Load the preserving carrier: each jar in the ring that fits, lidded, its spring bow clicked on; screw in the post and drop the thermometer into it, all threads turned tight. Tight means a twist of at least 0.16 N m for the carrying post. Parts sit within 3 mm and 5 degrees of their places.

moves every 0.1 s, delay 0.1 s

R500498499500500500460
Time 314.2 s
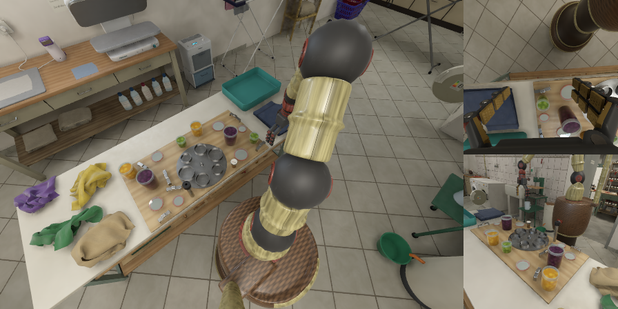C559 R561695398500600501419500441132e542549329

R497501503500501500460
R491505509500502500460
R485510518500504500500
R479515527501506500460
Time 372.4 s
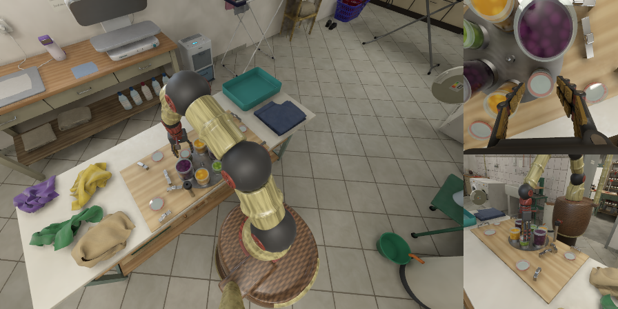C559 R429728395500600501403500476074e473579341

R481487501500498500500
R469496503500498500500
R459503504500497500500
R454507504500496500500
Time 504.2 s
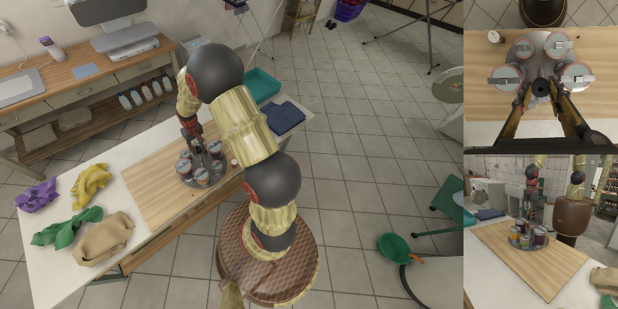C559 R452706386500600500411500454036e491558329

R500500499500554500500
R500500499500555500500
R500500499500555500500
R500500499500554500500
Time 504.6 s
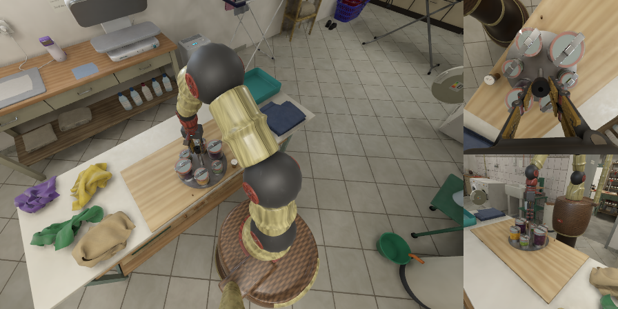C559 R452706386500600500406500533036e491558329

R499500499500554500500
R499500499500554500500
R499500499500555500500
R499500499500555500500
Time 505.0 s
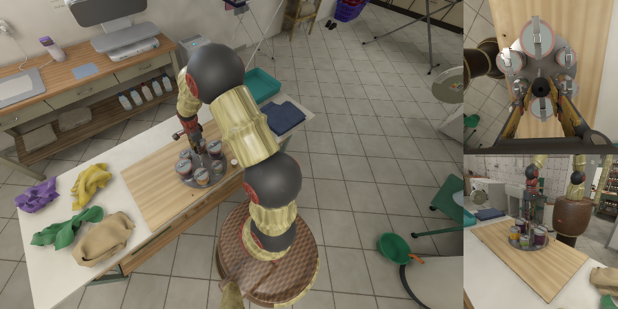C558 R452706386500600500449500586036e491558329

R499500499500554500500
R499500499500554500500
R499500499500555500500
R499500500500551500510
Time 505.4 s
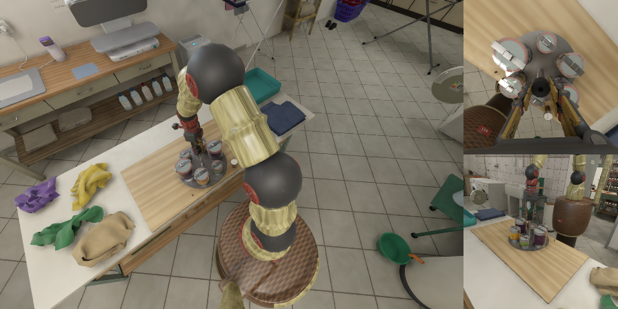C558 R452706386500600500528500596036e491558329

R499500500500535500500
R499500500500518500500
hold
hold
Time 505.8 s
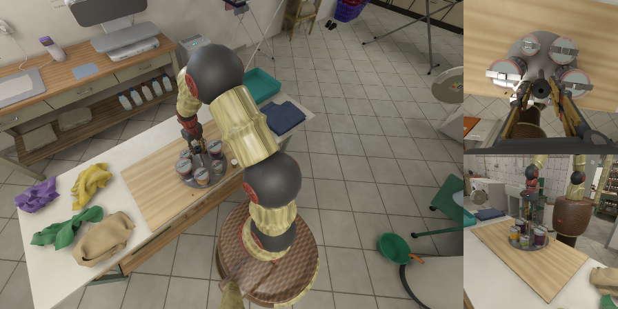C559 R452707386500600500566500575045e491559329

hold
hold
hold
hold
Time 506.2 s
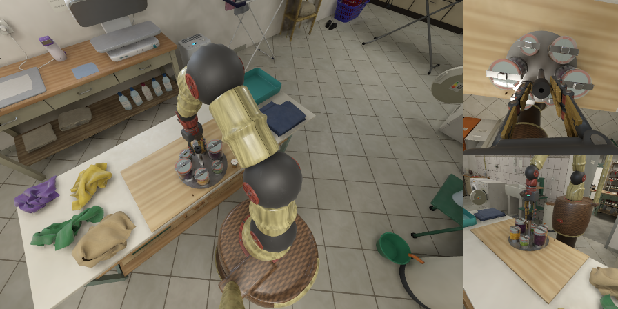C559 R452707386500600500566500575047e491558329

hold
R501499499500490500500
R501498499500477500500
R501498499500463500500
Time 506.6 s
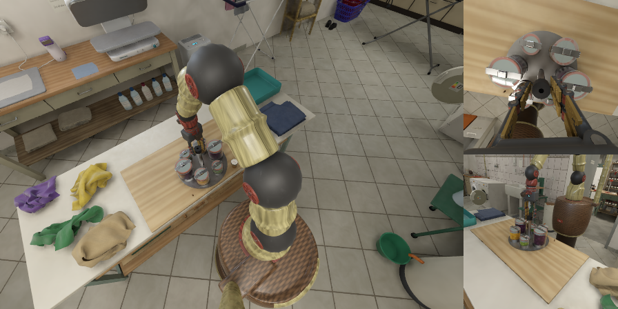C559 R452707386500600500558500582047e491559329

R501498500500452501500
R502499500500448501500
R502499500500447500500
R501499499500447500500
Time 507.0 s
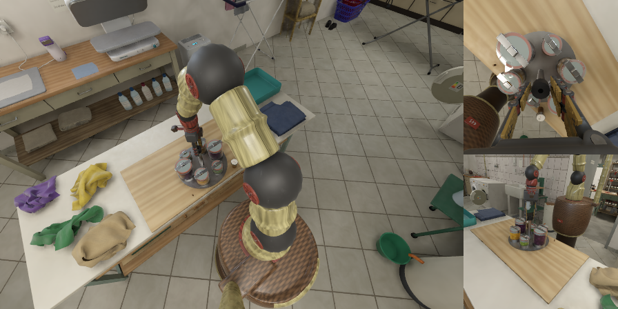C559 R452707386500600500491500600046e492558329

R501498499500447500500
R502498500500447500500
R501498500500447501500
R501499500500448501500
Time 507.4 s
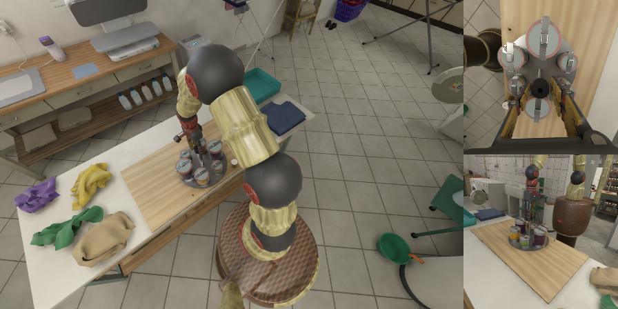C559 R452707386500600501422500562046e492558328

R502499499500448500500
R502498499500447500500
R501498500500447500500
R501499500500447500500
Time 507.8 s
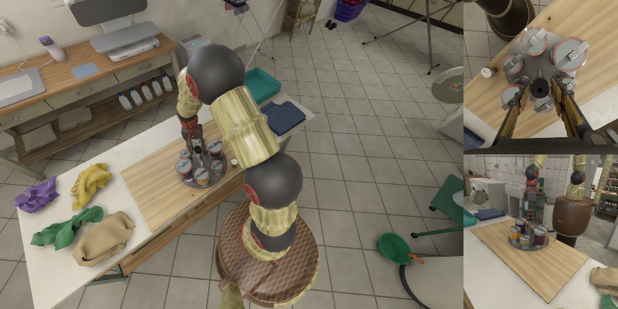C559 R452707386499600500401500488047e492558328

R501499499500447500500
R501498499500447500500
R501498500500447500500
R501499500500447500500
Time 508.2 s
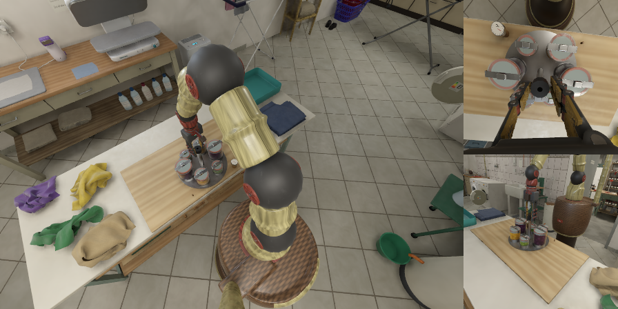C559 R452707386500600500448500415047e492559328

R502499499500448500500
R502498499500448500500
R501498500500447501500
R501499500500447501500
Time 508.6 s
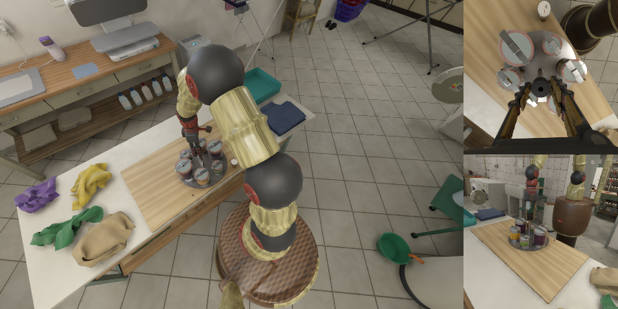C559 R452707386500600500515500401047e492559328

R501499500500447500500
R501498499500447500500
R501498499500447500500
R502498499500447500500
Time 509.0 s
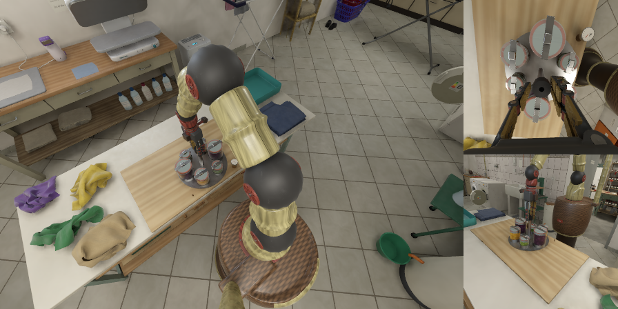C559 R452707386500600500581500442046e492559328

R501499500500447501500
R501499500500448501500
R502498500500452500481
R501498499500473500500
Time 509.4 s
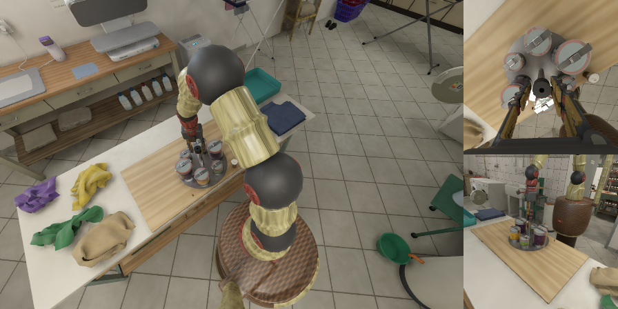C559 R452707386500600500599500516046e492559328

R501498499500498500500
R501499499500525500500
R501499500500545500500
R501499499500553500500
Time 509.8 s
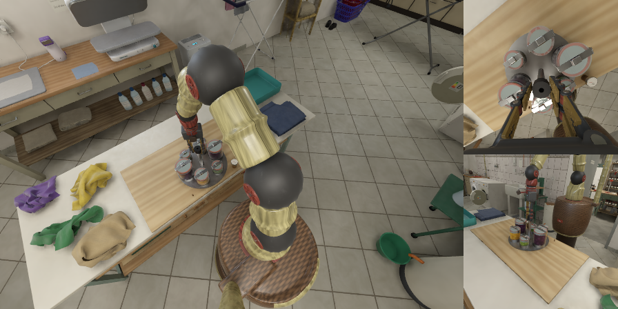C559 R452707386500600500600500506038e492559328

R500498499501554500500
R500498499501554500500
R499498499500554501500
R499498499500554501500
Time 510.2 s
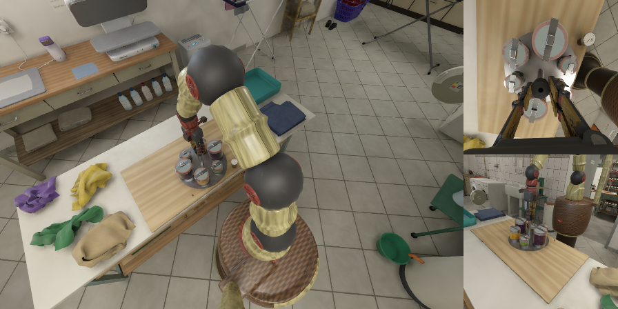C559 R453707386500600501573500432036e491559328

R499498499500554501500
R499498499500554501500
R499498500500555500500
R499498500500555500500
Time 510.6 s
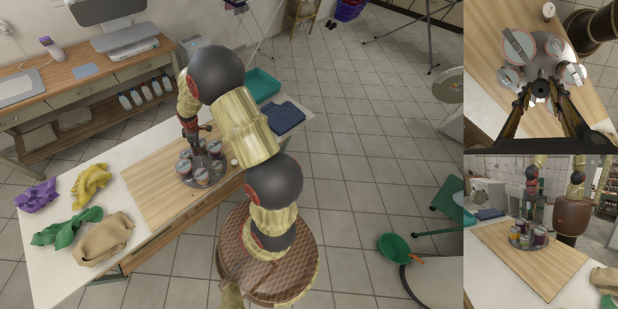C559 R452707386500600500491500400036e491559328

R499498500501554500500
R499498500501554501500
R499498500501554501500
R499498500501554500500
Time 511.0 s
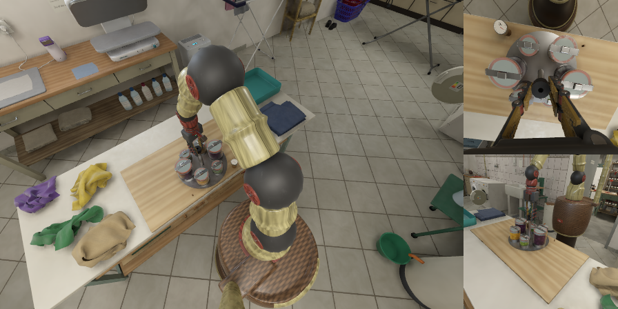C559 R452707386500600500428500430036e491559328

R499498500501554500500
R499498500501554500500
R500498500501554500500
R500498500501555500500
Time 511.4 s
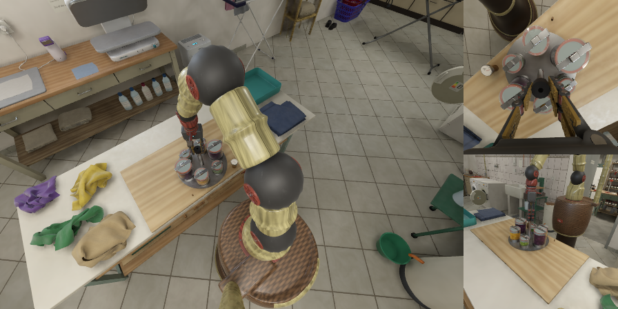C559 R452707386500600500400500504036e491559328

R500498500501555500500
R500498500500554500500
R500498500500553500500
R500498500500553500500
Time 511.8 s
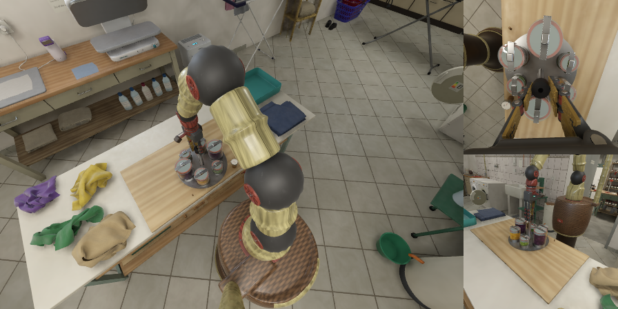C559 R452707386500600500435500576036e492559328

R500498500500554500500
R500498500500554500500
R500498500500554500500
R500498499500554500500
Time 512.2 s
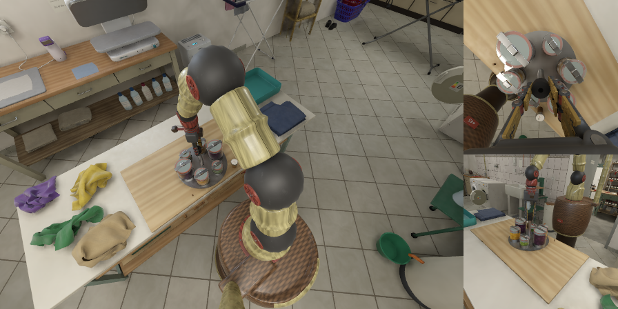C559 R452707386500600500509500600036e492559328

R500498499500551500511
R500498499500535500500
R500498499500517500500
hold
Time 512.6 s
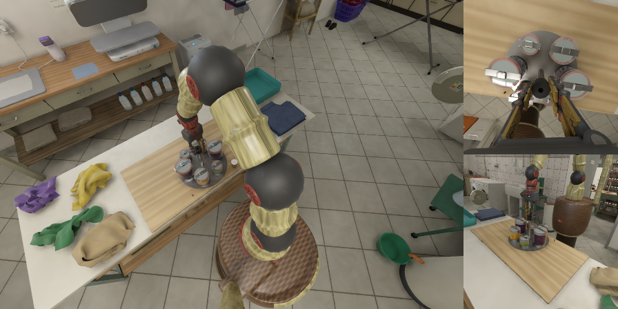C559 R452707386499600501566500576038e492559328

R501498500500501500500
hold
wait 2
R501499499
hold
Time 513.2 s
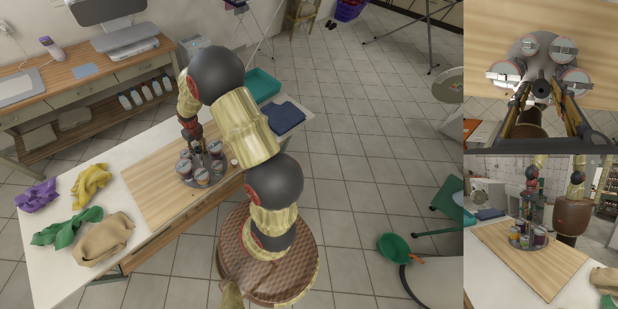C559 R452707386500600501567500574047e492559328

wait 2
R501498500500489500500
R501498500500476500500
R501498500500463500500
R502499499500453500500
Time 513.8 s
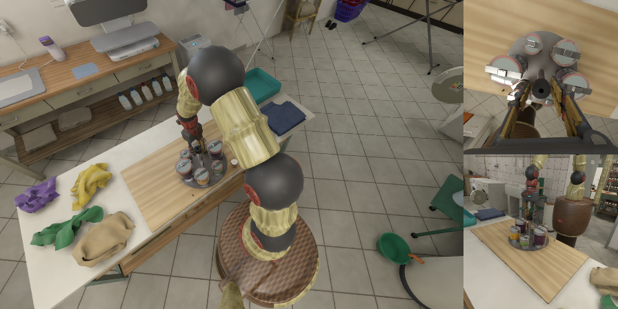C559 R452707386500600501554500584047e492559328

R502499499500448500500
R501498500500447500500
R501498500500447500500
R501498499500447500500
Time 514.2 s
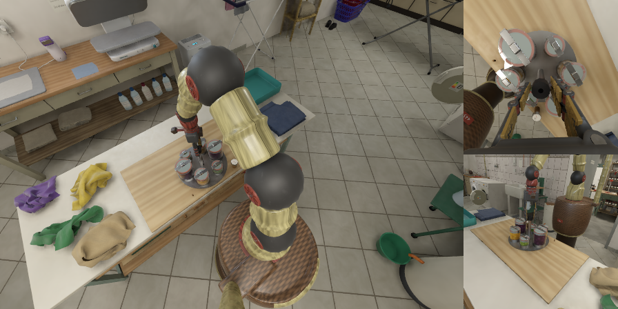C559 R452707386500600501482499598047e492559328

R501498499500447500500
R501498500500447500500
R502499500499447500500
R502499500499447500500
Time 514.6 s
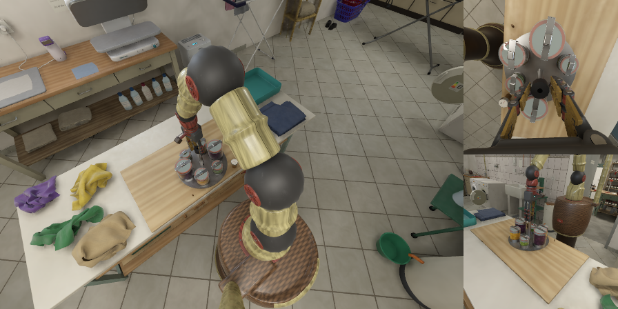C559 R452707386500600501417499555047e492559328

R501499500500447501500
R501498499500447501500
R502498499500447500500
R501498500500447500500
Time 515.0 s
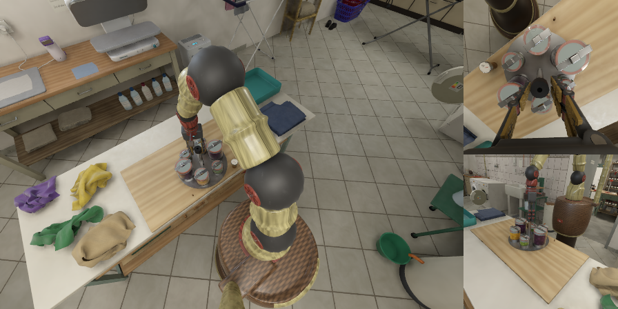C559 R452707386499600500402499479047e492559328

R501499500500447500500
R501499500500447500500
R501499499500447500500
R501498499500447500500
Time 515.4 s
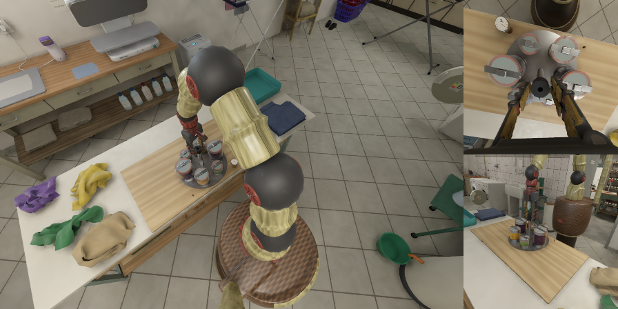C559 R452707386500600500448500415047e492559328

R502498499500447500500
R502498500500447501500
R501499500500447501500
R501499500500447500500
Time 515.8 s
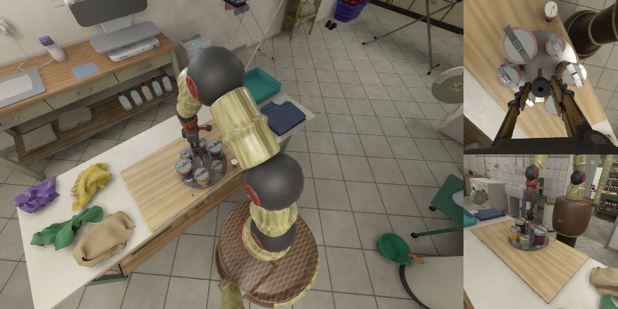C559 R452707386500600500525500403047e492559328

R501498500500447500500
R501498499500447500500
R501498499500447500500
R501499499500447501500
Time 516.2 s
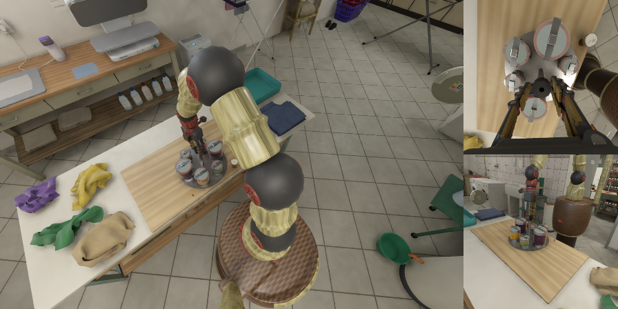C559 R452707386500600500587500450047e492559328

R501498500500447501500
R502498500500452500480
R502498500500473500500
R501499499500499500500
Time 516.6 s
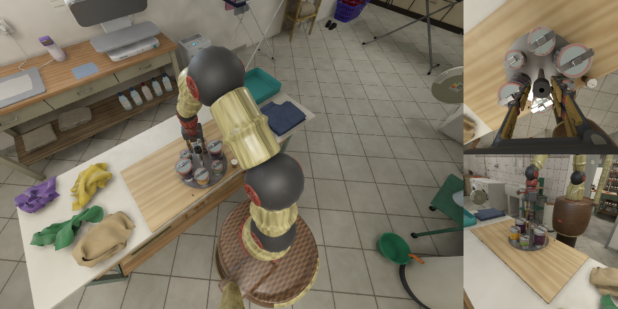C559 R452707386500600500597500525047e492559328

R501499499500525500500
R501499499500544500500
R500499498500553500500
R500499498500554500500
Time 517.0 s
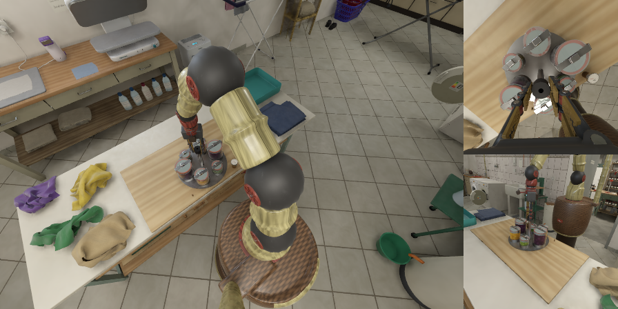C559 R452707386500600500600500497038e491559328

R500499498500554500500
R500499498500555500500
R499499498500555500500
R499499498500555500500
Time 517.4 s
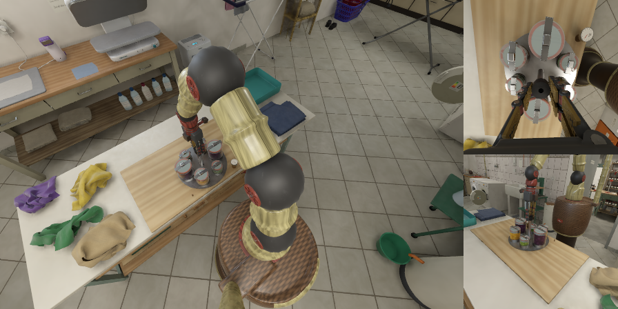C559 R453707386500600500559500419037e491559328

R499499499500554500500
R498499499500554500500
R498499499500555500500
R498499499501555500500
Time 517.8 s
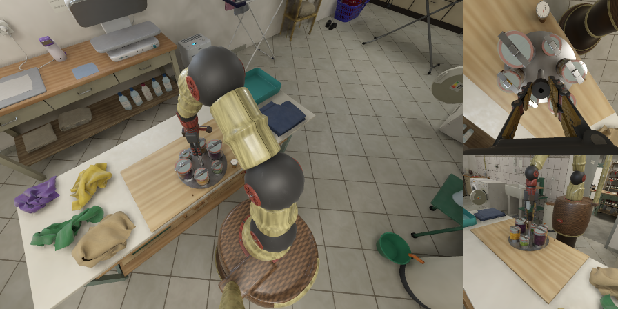C559 R452707386500600500492500400037e491559328

R498499500501554501500
R498499500501554501500
R498499500501555500500
R498499500501555500500
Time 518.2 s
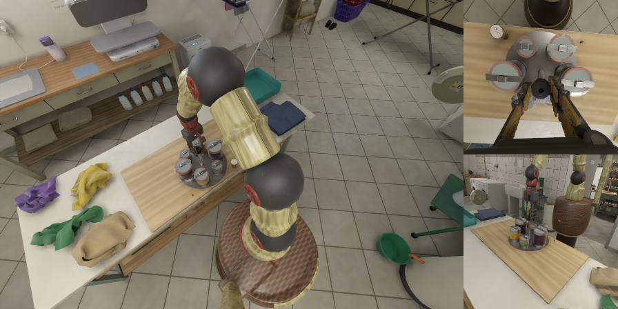C558 R452707386500600500422500437037e491560329

R499499501501554500500
R499499501501554500500
R499499501501555500500
R499499501501555500500
